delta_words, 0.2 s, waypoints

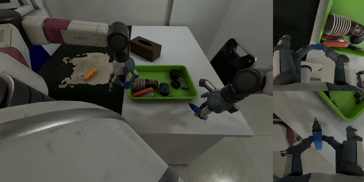R 271 454 293, -20 95 22, 67 -3 74, 19, tips 0 -21 144, 23 81 144, 0 15 145, -23 81 144. L -47 422 429, 6 100 6, 98 -7 20, 18, tips 0 18 144, 23 -82 144, 0 -18 146, -23 -82 144. Camera 540, 0 75 67, 100 0 0

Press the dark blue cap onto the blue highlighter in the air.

R left 20 up 17 away 1 tipaway 6 cw 4 tipleft 6 close 15t500528487i500500500m500464479r500500500 L right 48 up 21 near 12 tipnear 8 ccw 5 tipright 3 close 15t500475488i500501500m500539478r500500500
